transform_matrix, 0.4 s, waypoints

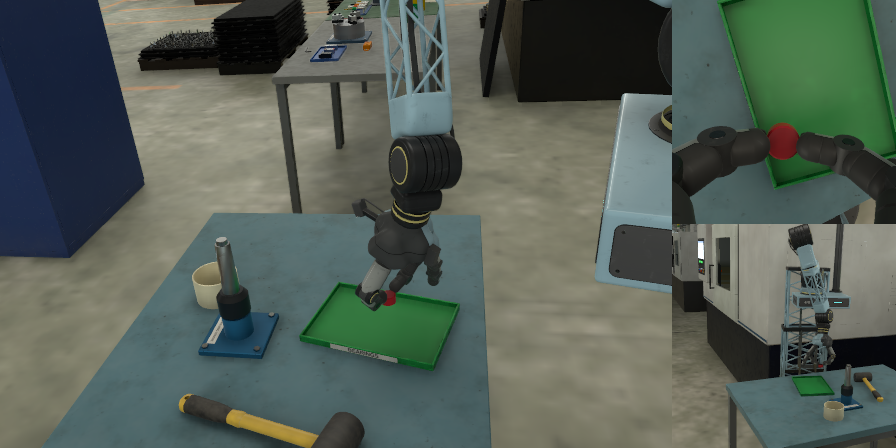R 498 -36 967, 29 -9 -95, -31 -95 0, 19, tips 0 -23 158, 30 98 175, 0 20 161, -30 99 174. Camera 170 774 1591, 40 -78 -48, -91 -41 -9
matrix: 0.907 -0.311 0.285 0.498 -0.297 -0.950 -0.092 -0.036 0.300 -0.001 -0.954 0.967; gripper: 0.019; thumb: 0.000 -0.023 0.158; index: 0.030 0.098 0.175; middle: 0.000 0.020 0.161; ring: -0.030 0.099 0.174

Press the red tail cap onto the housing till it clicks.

matrix: 0.919 -0.267 0.289 0.577 -0.255 -0.964 -0.080 -0.015 0.300 -0.001 -0.954 1.025; gripper: 0.004; thumb: 0.000 -0.014 0.154; index: 0.030 0.095 0.176; middle: 0.000 0.007 0.155; ring: -0.030 0.095 0.176
